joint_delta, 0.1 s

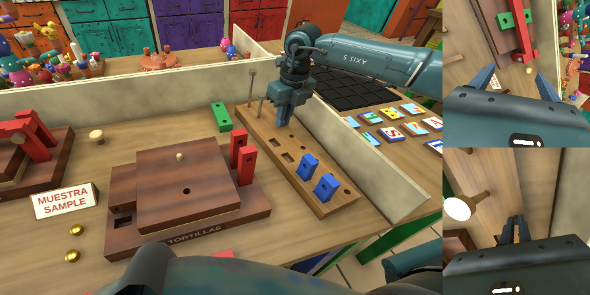R joints 89 55 -89 89 -91 90 27, 503 -317 48, 0 -1 -100, 13 -99 0, 10. L joints 135 66 -111 121 -92 84 -66, 454 299 230, 51 9 -86, 77 -50 41, 86. Torso joints 244. Base. Head -16 46. Camera 107 -23 413, 67 -20 -71, -28 -96 0

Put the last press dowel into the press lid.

R502500501500501503500490 B500500500
